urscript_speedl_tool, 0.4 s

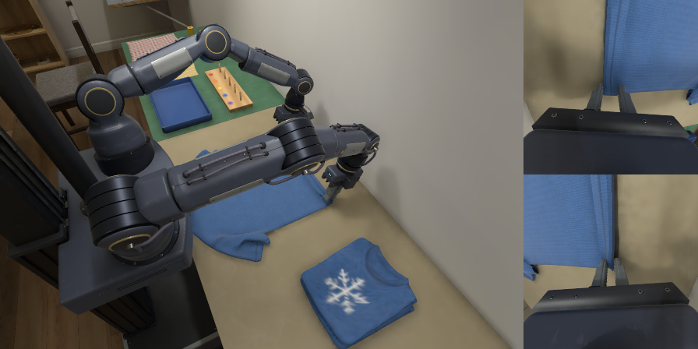R 205 752 563, -25 96 -11, 87 28 41, 13. L 69 751 850, -24 96 -11, -87 -26 -41, 27. Base. Camera 1559, -1 75 66, 100 2 0

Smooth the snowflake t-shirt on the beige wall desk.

speedl(in_tool([-0.001, 0.028, -0.012, -0.24, 0.00, 0.00]), a=5) # right
rq_move(146) # right
speedl(in_tool([0.002, -0.030, -0.012, 0.23, 0.00, 0.00]), a=5) # left
rq_move(149) # left
set_base([0.000, 0.000, 0.000])
